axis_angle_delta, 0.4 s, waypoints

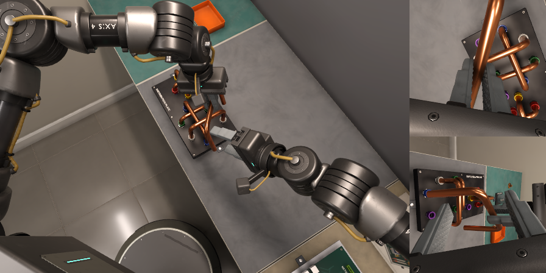R 477 -49 1120, 14 80 -58, 10 57 81, 64. L 571 27 1075, -5 -28 -96, -28 93 -25, 13. Base. Camera 271 -113 1745, 30 16 -94, 44 -90 -2

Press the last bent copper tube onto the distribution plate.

right position: -0.2 -3.0 1.0; rotation: -0.99 0.17 0.00 10.5; gripper: 7.9
left position: 4.9 2.6 -4.0; rotation: 0.39 0.09 0.92 34.5; gripper: 0.0
base: 0.0 0.0 0.0
